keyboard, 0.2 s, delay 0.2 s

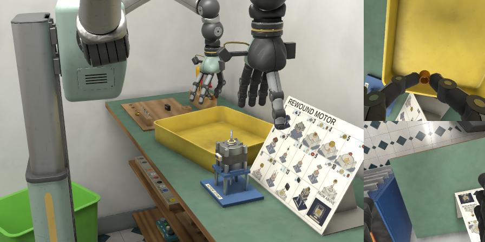R 157 299 931, 0 100 0, -21 0 98, 126, tips 0 -75 145, 23 74 147, 0 74 147, -23 74 147. L 100 488 1706, 0 100 0, 75 -1 66, 10, tips 0 15 145, 23 -82 143, 0 -13 146, -23 -82 143. Base. Camera 1528, -1 32 95, 100 3 0

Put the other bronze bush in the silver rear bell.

L> d7 r4 s54 x10
